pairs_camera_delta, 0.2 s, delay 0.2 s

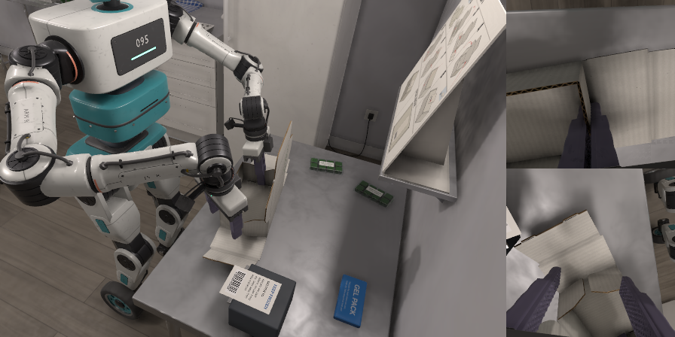R -66 125 817, 2 58 82, -63 -63 45, 77. L 28 37 1090, 12 79 60, 30 -60 74, 2. Base. Camera 741, 5 -77 -64

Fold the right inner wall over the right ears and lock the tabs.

R: position x=-25 y=+45 z=-36 rotation rx=+18.1 ry=+16.8 rz=+26.6 grip=-44 | L: position x=+0 y=+12 z=+11 rotation rx=+0.0 ry=+0.1 rz=+0.3 grip=-2 | base forward=+0 left=+0 turn_left=+0.0
